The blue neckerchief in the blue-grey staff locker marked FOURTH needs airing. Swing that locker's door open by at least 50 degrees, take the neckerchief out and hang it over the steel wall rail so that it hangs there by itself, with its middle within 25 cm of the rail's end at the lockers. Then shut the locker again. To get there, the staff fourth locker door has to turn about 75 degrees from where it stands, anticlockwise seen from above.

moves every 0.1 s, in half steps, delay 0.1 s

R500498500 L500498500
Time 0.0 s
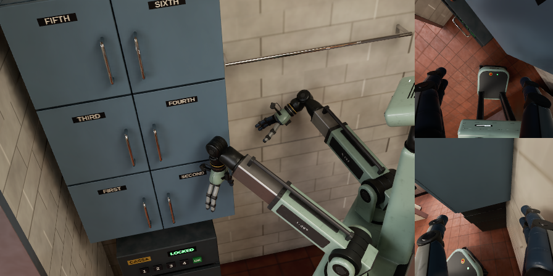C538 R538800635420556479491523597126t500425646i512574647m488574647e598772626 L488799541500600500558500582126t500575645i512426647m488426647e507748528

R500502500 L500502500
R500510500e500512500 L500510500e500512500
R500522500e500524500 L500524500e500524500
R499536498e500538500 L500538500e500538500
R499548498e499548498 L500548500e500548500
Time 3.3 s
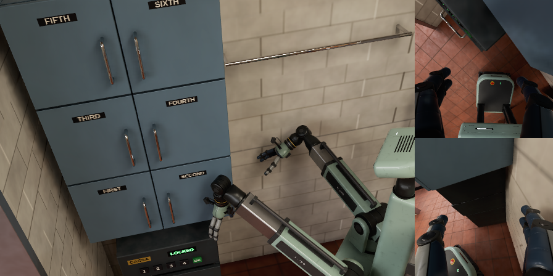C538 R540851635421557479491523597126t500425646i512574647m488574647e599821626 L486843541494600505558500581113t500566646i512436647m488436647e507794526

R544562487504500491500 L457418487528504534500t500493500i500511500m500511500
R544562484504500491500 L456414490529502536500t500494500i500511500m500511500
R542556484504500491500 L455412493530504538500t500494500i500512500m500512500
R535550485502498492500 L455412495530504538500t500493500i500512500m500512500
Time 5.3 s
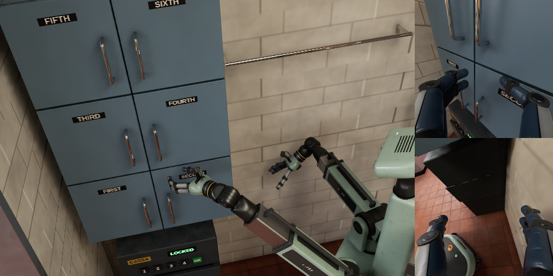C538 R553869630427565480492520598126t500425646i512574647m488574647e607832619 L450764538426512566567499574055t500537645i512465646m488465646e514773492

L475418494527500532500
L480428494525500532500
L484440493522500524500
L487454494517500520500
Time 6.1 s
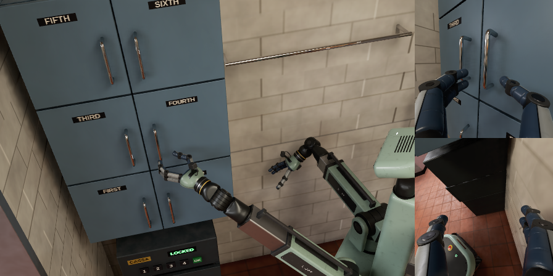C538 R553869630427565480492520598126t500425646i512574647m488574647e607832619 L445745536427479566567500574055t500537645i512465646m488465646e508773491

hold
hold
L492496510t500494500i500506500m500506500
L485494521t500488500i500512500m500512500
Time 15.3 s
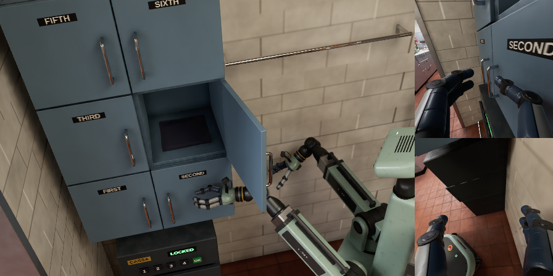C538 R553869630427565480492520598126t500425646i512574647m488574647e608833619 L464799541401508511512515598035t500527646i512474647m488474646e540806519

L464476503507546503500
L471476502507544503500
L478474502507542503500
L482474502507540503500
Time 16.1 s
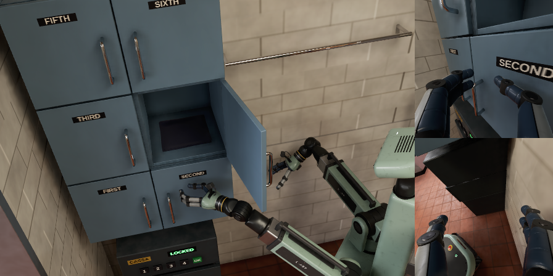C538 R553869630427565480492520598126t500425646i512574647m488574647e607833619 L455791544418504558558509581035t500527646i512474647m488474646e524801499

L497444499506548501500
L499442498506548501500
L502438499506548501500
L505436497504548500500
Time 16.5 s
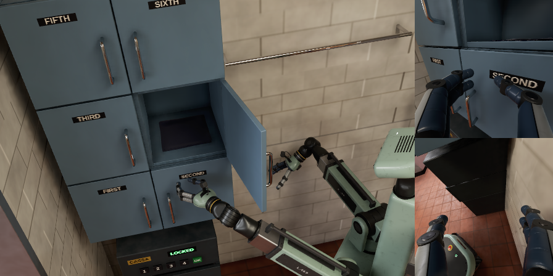C538 R553869630427565480492520598126t500425646i512574647m488574647e607833619 L455782544437502577577507563035t500527646i512474647m488474646e514794491

L508434495503548501500
L510430494503548501500
L511426495503548501500
L513424494502546499500
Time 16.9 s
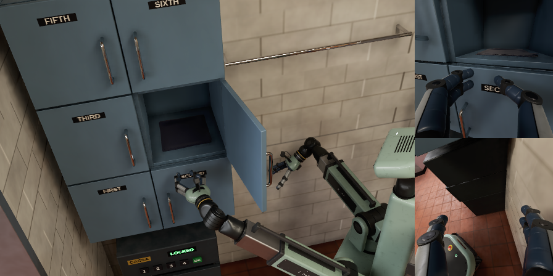C538 R553869630427565480492520598126t500425646i512574647m488574647e607833619 L457771544461501592592506539035t500527646i512474647m488474646e501784484

L514430496502542499500
L513436494502538499500
L510448496500532500500
L508458497500524500500
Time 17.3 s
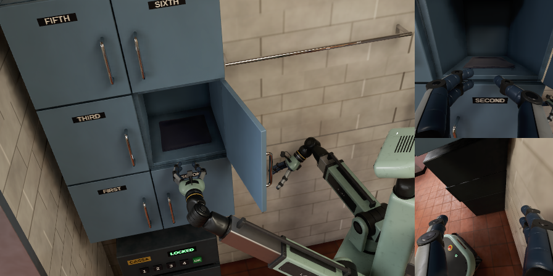C538 R553869630427565480492520598126t500425646i512574647m488574647e607833619 L460759543485500599599505515035t500527646i512474647m488474646e489773480

L505474497500516500500
hold
hold
hold
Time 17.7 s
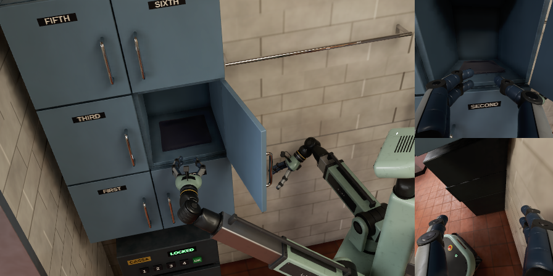C538 R553869630427565480492520598126t500425646i512574647m488574647e607833619 L461754543496500600600505504035t500527646i512474647m488474646e484768479

L498500523498500501500t500506500i500494500m500494500
L496502547495502503500t500517500i500483500m500483500
L493504575492502505500
L491506588490504506500
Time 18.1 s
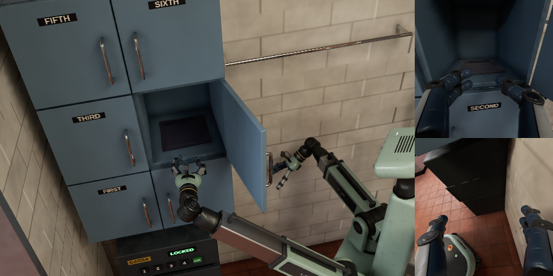C538 R553869630427565480492520598126t500425646i512574647m488574647e607833619 L461754546497501600600506503045t500532646i512469647m488469647e483767482

L489508596490504506500
L491512600487504506500
L491514600487504506500t500501500
L494516593489504505500i500499500
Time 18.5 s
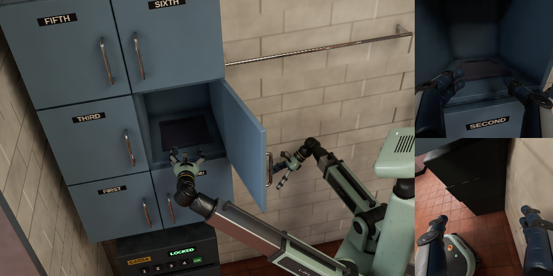C538 R553869630427565480492520598126t500425646i512574647m488574647e607833619 L459756561499507600600509500068t500543646i512458647m488458646e480765495

L496518580490502504500
L499518567
L501518554494500501500
L501516544
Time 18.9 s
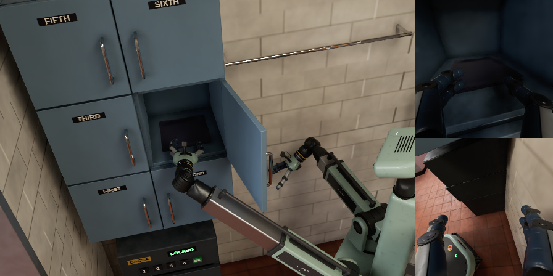C538 R553869630427565480492520598126t500425646i512574647m488574647e607833619 L459759576501513599599512497069t500544646i512457647m488458646e478764508

L503514536497500502500
L504514528497500502500
L503512524
L503510520496500500500
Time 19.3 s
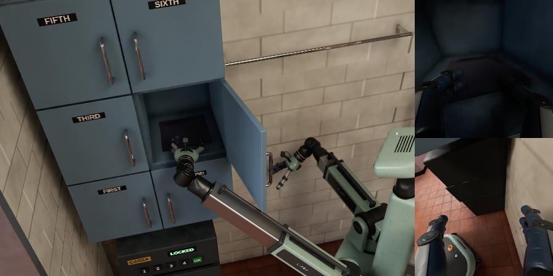C538 R553869630427565480492520598126t500425646i512574647m488574647e607833619 L459762583501516599599513497069t500544646i512457647m488458646e478766514

L501506516
L500504512
hold
hold
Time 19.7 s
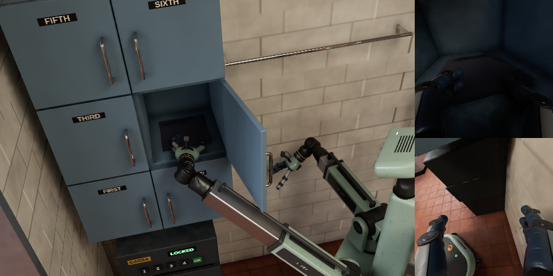C538 R553869630427565480492520598126t500425646i512574647m488574647e607833619 L459763586501517598599513497069t500544646i512457647m488458646e478766517

hold
Lt500495500i500505500m500505500
L500502500499500503500
L500502500500500504500i500505500
Lt500495500i500505500m500505500
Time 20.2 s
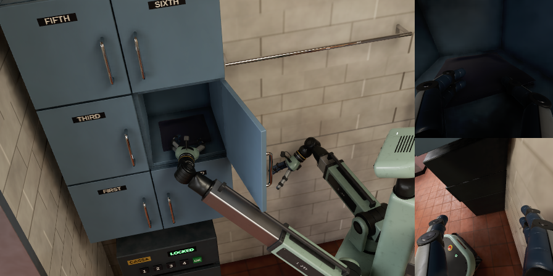C538 R553869630427565480492520598126t500425646i512574647m488574647e607833619 L459763586501518598599513497062t500540646i512461647m488461646e478766518

L500502500500500504500t500495500i500505500m500505500
L500502500500502504500t500495500i500505500m500505500
L500502500499502506500t500495500i500505500m500505500
L498502501499502506500t500495500i500505500m500505500
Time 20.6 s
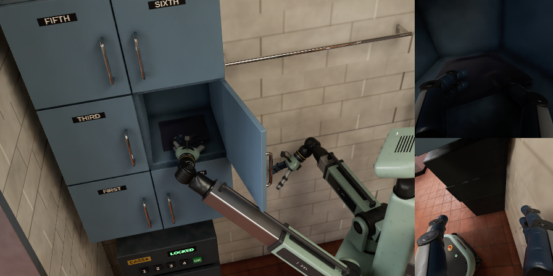C538 R553869630427565480492520598126t500425646i512574647m488574647e607833619 L460763586501517599599515496053t500536646i512466647m488465646e478766518

L498502501500500507500t500495500i500505500m500505500
L498502501500500507500t500494500i500505500m500505500
L500502500500500507500t500495500i500505500m500505500
L499502498500502507500t500494500i500505500m500505500
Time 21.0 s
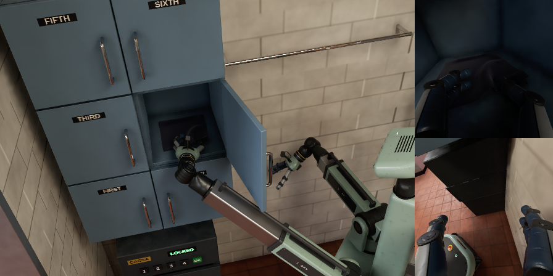C538 R553869630427565480492520598126t500425646i512574647m488574647e607833619 L460763586501517598598519496041t500529646i512471647m488470647e478766518

L499502498500502507500t500494500i500505500m500505500
L499502498501502509500t500494500i500505500m500505500
L500502500499502510500t500494500i500505500m500505500
L500502500500502512500t500495500i500505500m500505500
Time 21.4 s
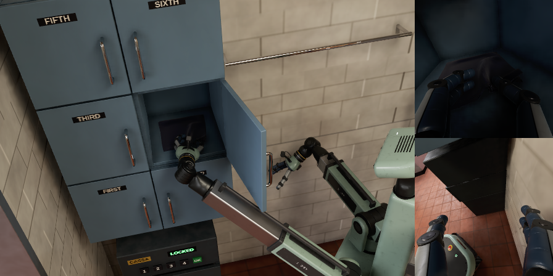C538 R553869630427565480492520598126t500425646i512574647m488574647e607833619 L460763586501517599597523495029t500522646i512477647m488476647e478766518

L498502501500502512500t500495500i500505500m500505500
L498502501500502512500t500495500i500505500m500505500
Lt500495500i500505500m500505500
L499500498t500495500i500505500m500505500
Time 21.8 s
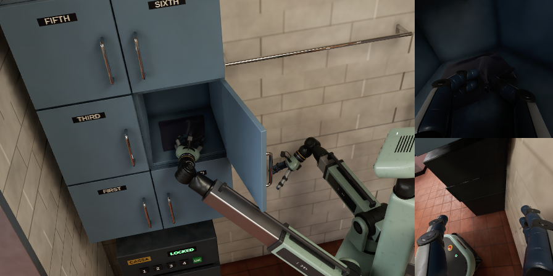C538 R553869630427565480492520598126t500425646i512574647m488574647e607833619 L460763586501517599596529494017t500516645i512483647m488481647e478766518

L499500498499500503500t500495500i500505500m500505500
L499498498t500495500i500505500m500505500
Lt500495500i500505500m500506500
L500496500t500495500i500505500m500506500
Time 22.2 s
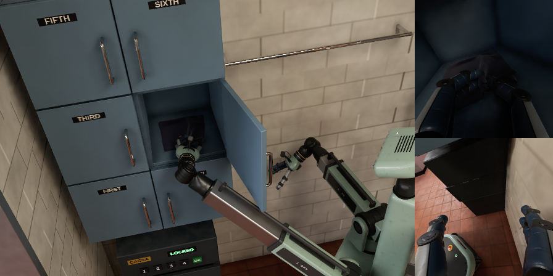C538 R553869630427565480492520598126t500425646i512574647m488574647e607833619 L460763586501518598595530494007t500511646i512488647m488485647e479766518

Lt500495500i500505500m500507499
Lt500495500i500506500m500507499
Lt500494500i500506500m500507499
Li500506499m500507499
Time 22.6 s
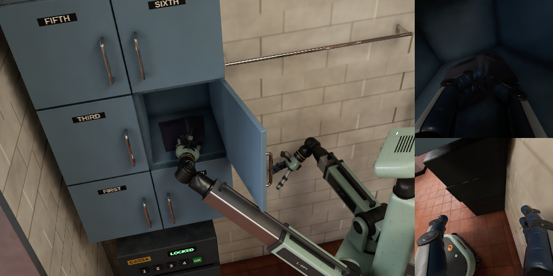C538 R553869630427565480492520598126t500425646i512574647m488574647e607833619 L460763586501518598595531494000t500506646i512493647m488490647e479766518

Lt500497499i500507499m500508499
L500500500t500496498i500505498m500504498
L499500498t500485492i500512494m500512494
L498494485502502499500t500474485i500520489m500520489
L495486470505504497500t500468480i500525486m500525487
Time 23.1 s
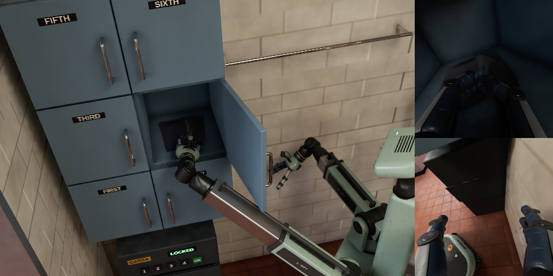C538 R553869630427565480492520598126t500425646i512574647m488574647e607833619 L460763586501517598595531494000t500506647i512494648m488491647e479766518

L494476449508506497500
L495470435510506496500
L498468421510506496500t500473482i500512493
L502468412510506496500
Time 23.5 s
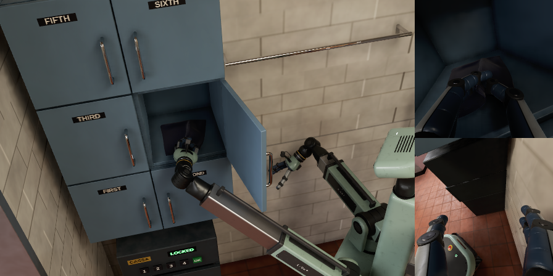C538 R553869630427565480492520598126t500425646i512574647m488574647e607833619 L459759578504513599595529492000t500502645i512506643m488490648e476765512

L508472399510508496500
L514480390511508495500i500512492
L522490380508508495500
L530502375508506495500
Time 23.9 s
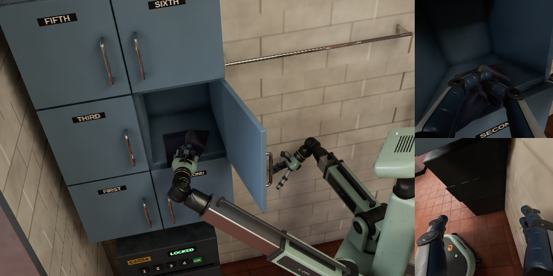C538 R553869630427565480492520598126t500425646i512574647m488574647e607833619 L460755560508507599596527490000t500502645i512506643m488490648e475764497

L537520378504506495500
L543542388502506496500
L544574423500506496500
L543602459498506497500
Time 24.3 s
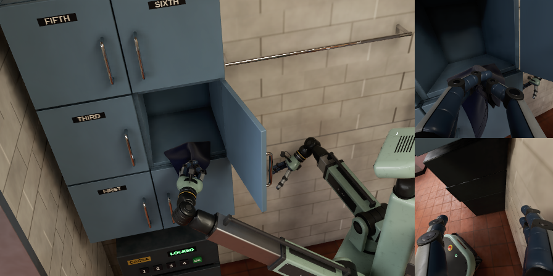C538 R553869630427565480492520598126t500425646i512574647m488574647e608833619 L467759540511504599596525488000t500502645i512506643m488490648e480769479

L541620491496506498500
L540628508494506499500
L544626517493506497500
L548622524493506497500
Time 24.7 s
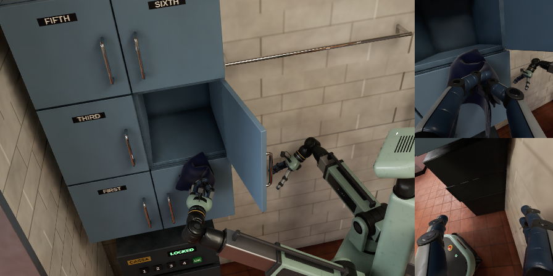C538 R553869630427565480492520598126t500425646i512574647m488574647e607833619 L474779538514506599596523485000t500502645i512506643m488490648e486785475

L565606533495506496500
L581586539496506498500
L601560548498508497500
L613538552501510497500
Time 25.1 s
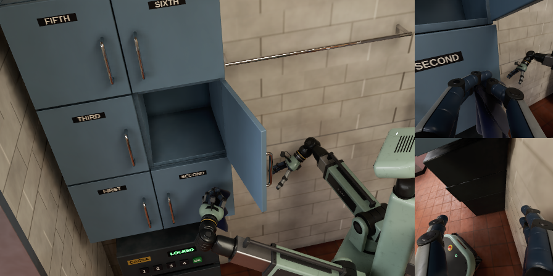C538 R553869630427565480492520598126t500425646i512574647m488574647e607833619 L485797543518508598596521481000t500502645i512506643m488490648e495801480

L619522558502510496500
L618510561502510496500
L613500568501508494500
L607490577504508495500
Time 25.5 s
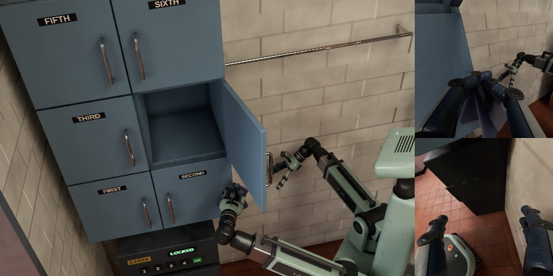C538 R553869630427565480492520598126t500425646i512574647m488574647e607833619 L506801553523506597595519476000t500502645i512506643m488490648e511808487

L597472583505506492500
L587456590506502494500
L574444595508498490500
L562440600511492491500
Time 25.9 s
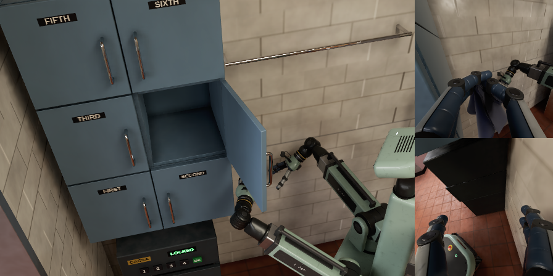C538 R553869630427565480492520598126t500425646i512574647m488574647e607833619 L522797568526503597595516474000t500502645i512506643m488490648e525807498

L555434603514486489500
L552428602514482489500
L547416594511480488500
L540404583510480489500
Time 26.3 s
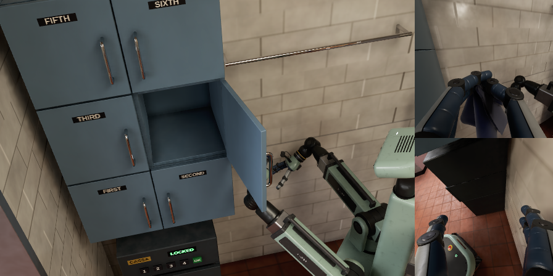C538 R553869630427565481492520598126t500425646i512574647m488574647e607833619 L532785585519495598598512482000t500502645i512506643m488490648e535802511

L528390572508482490500
L519382564506484491500
L513378558504484491500
L511378555502486492500
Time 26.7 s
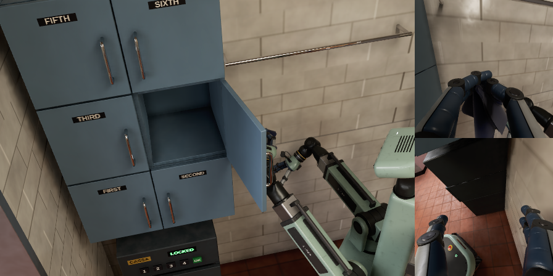C538 R553869630427565480492520598126t500425646i512574647m488574647e607833619 L537767598508490599599507492000t500502645i512506643m488490648e544790521

L512386549502488492500
L509400544501490494500
L508418535501490494500
L504434526
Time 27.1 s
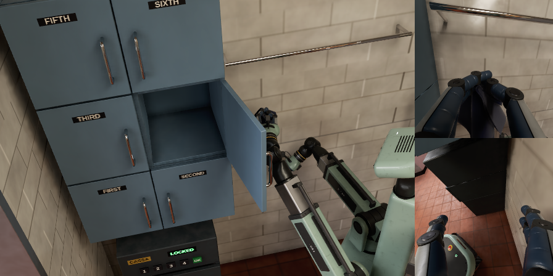C538 R553869630427565480492520598126t500425646i512574647m488574647e607833619 L538749607501490599600502499000t500502645i512506643m488490648e548773530

L502458515
L501478506502498499500
hold
hold
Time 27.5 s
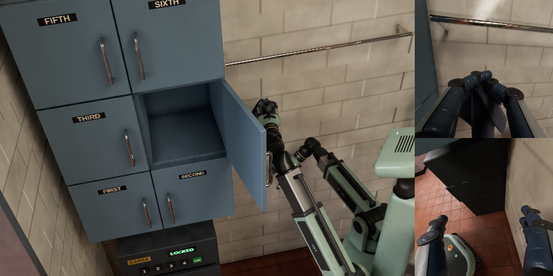C538 R553869630427565480492520598126t500425646i512574647m488574647e607833619 L539742609498490599600501502000t500502645i512506643m488490648e549766534

hold
L497500499
hold
hold
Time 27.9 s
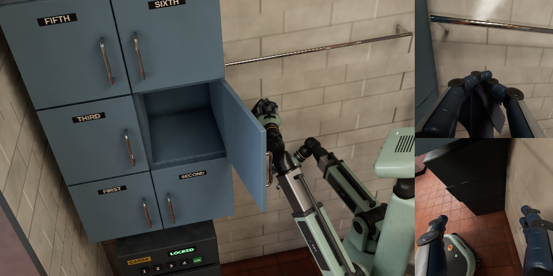C538 R553869630427565480492520598126t500425646i512574647m488574647e607833619 L539742609498489599600501502000t500502645i512506643m488490648e550766534

hold
hold
hold
hold
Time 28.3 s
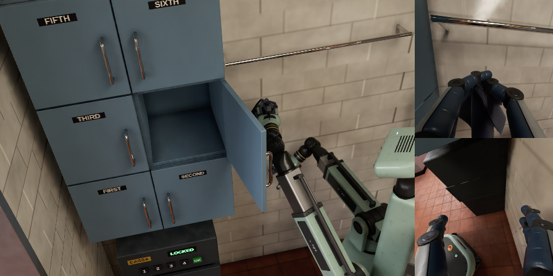C538 R553869630427565480492520598126t500425646i512574647m488574647e607833619 L539742609498489599600501502000t500502645i512506643m488490648e549766534

hold
hold
hold
R500494500 L500494500
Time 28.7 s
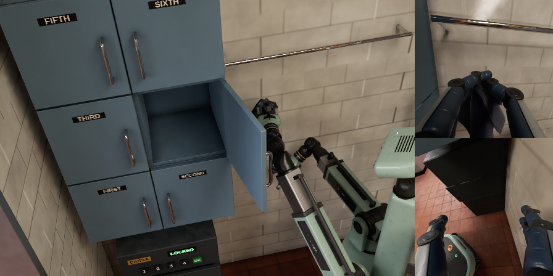C538 R553869630427565480492520598126t500425646i512574647m488574647e607833619 L539742609498489599600501502000t500502645i512506643m488490648e549766534

R500486500e500490500 L500486500e503486501
R500476500e500478500 L500476500e500478500
R499466498e500468500 L499466498e500466500
R499456498e500458500 L499456498e500456500
